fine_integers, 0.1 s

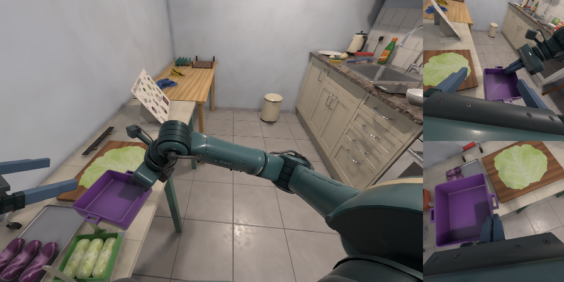R 464 7 248, 39 44 -81, 75 -66 1, 3. L 458 154 354, 47 -74 -48, -84 -55 4, 110. Base. Head -25 38. Camera 107 -37 625, 71 -33 -62, -42 -91 0
46379,682,24835,-25278,-11401,-8225,257,45829,15352,35421,20660,-10874,11965,11000,0,0,0,-4379,6662

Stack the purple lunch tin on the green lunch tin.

44144,5789,24236,-24065,-13037,-7750,0,46775,18387,34297,22394,-9660,11878,11000,5,-5,0,-4379,6662
